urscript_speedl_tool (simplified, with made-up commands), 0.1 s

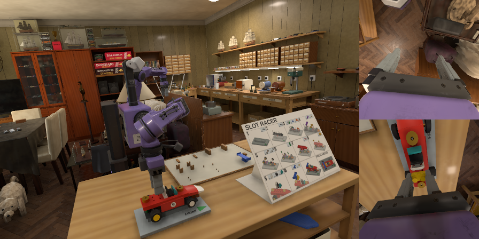R -111 373 583, 0 100 0, 37 0 -93, 33. L -156 204 1831, 0 100 0, -40 0 92, 94. Base. Camera 492, -2 24 97, 100 9 0

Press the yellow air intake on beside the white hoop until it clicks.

right: speedl(in_tool([-0.007, -0.002, 0.011, 0.00, 0.00, 0.00]), a=5)
right: rq_move(195)
left: speedl(in_tool([0.000, 0.000, 0.000, 0.00, 0.00, 0.00]), a=5)
left: rq_move(0)
set_base([0.000, 0.000, 0.00])
